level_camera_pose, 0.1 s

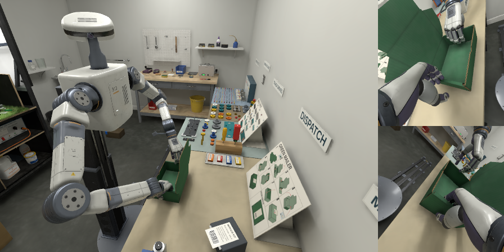R -135 787 673, 6 100 6, 20 -7 98, 4, tips 15 39 122, 21 57 124, 4 58 123, -12 59 121, -28 59 109. L -84 730 912, 2 100 -3, -48 3 88, 35, tips 15 -21 125, 21 -74 125, 5 -67 123, -12 -73 121, -28 -75 109. Base. Camera 812, 0 47 88, 100 -1 0
R466697418506600506520493598004t500500500i500500500m500500500r500500500l500500500 L479683478502600497452503588035t500500500i500500500m500500500r500500500l500500500 B500500500

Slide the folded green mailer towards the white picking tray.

R467698418505600502521497598000t504528485i499482492m500495498r500497499l501498500 L478686478500600500453500588038i498531489m506462503r500501500
